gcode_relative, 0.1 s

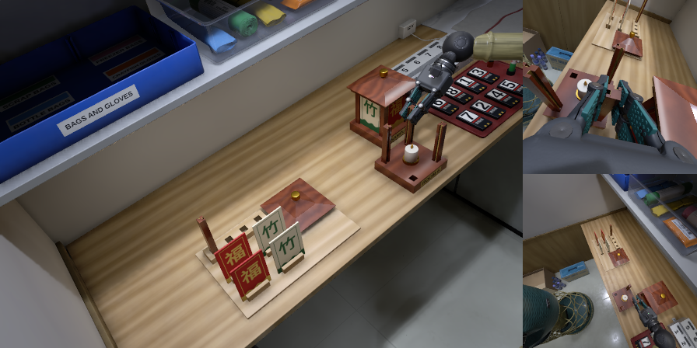R 729 -219 1055, 2 81 -58, 100 -2 1, 17. Camera 133 641 1901, 62 -34 -71, -61 -77 -17

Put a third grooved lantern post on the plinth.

G91 G1 X-0.4 Y-0.2 Z-1.8 A0.0 B0.0 C0.0 S0.3
